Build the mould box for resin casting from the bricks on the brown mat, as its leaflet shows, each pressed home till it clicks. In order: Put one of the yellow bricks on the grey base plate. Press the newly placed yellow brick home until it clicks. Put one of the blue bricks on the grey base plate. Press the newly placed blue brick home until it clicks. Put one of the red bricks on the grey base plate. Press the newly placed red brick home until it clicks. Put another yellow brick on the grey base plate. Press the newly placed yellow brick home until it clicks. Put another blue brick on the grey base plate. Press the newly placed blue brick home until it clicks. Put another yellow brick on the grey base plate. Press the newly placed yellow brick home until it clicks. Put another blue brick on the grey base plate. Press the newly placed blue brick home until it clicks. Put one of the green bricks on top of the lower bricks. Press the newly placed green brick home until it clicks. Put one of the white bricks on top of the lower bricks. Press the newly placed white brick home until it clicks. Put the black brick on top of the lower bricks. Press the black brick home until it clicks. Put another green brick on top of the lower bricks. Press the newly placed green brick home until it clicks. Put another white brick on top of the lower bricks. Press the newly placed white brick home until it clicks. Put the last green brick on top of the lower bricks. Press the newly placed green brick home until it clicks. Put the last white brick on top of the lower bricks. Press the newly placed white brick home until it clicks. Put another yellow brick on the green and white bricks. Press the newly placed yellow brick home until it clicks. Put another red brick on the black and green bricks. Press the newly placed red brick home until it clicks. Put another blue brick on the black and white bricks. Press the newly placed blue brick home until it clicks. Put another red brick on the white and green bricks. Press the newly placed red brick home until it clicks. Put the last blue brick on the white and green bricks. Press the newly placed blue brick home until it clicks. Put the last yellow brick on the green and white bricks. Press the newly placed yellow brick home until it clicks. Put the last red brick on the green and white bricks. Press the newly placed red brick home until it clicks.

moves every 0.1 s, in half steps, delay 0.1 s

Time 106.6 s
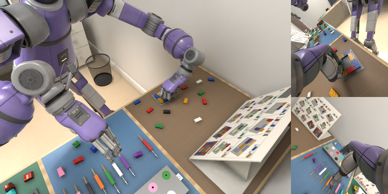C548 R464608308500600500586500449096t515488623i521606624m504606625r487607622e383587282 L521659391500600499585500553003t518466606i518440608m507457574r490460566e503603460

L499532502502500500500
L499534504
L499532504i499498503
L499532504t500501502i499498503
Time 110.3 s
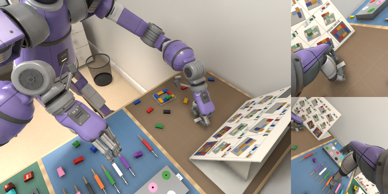C548 R464608308500600500586500449096t515488623i521606624m504606625r487607622e383587282 L551662360500600500457500590017t517475607i517430608m506457574r490460566e503608445

hold
hold
L500510500500502500500t500499500i500504500
L500520500t500497500i500506500
L500518500500502500500
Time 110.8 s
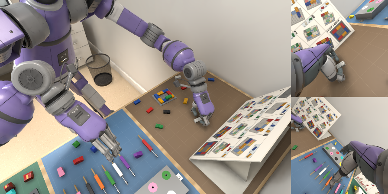C548 R464608308500600500586500449096t515488623i521606624m504606625r487607622e383587282 L551663360500600500458500591015t517474607i517432608m506457574r490460566e502608445

Lt501497500i501506500
Lt501497500i501506500
L500500500i501506500
Lt500497499i501506499
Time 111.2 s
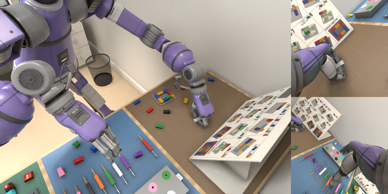C548 R464608308500600500586500449096t515488623i521606624m504606625r487607622e383587282 L551665360500600500458500591007t518470607i518440609m506457574r490460566e502609444

Lt500497499i501506499
Lt500500499i500502499
L500498500t500497498i500504497m500500498r500500498
L500488498t500494497i501506496m500500497r500500497
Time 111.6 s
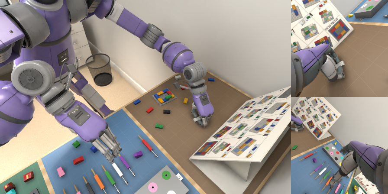C548 R464608308500600500586500449096t515488623i521606624m504606625r487607622e383587282 L551665360500600500458500591005t518470606i518442608m506457574r490460566e502609444

L498472500t500493497i501507496m500500497
L479454515500498500500t501493497i502509496m500500497r500500497
L455446534500496500500t500493497i502510495m500500497r500500497
L429464554500494500500m500500497
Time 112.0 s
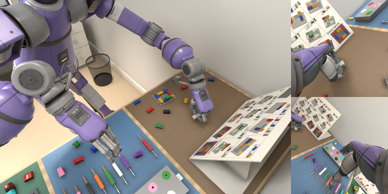C548 R464608308500600500586500449096t515488623i521606624m504606625r487607622e383587282 L547657363501600500457500590004t518468607i519442609m506456570r490460562e502608451

L410486569500492502500m500500497r500500497
L401500576500492502500
L399504576500492502500m500500497r500499497
L409508567500494502500
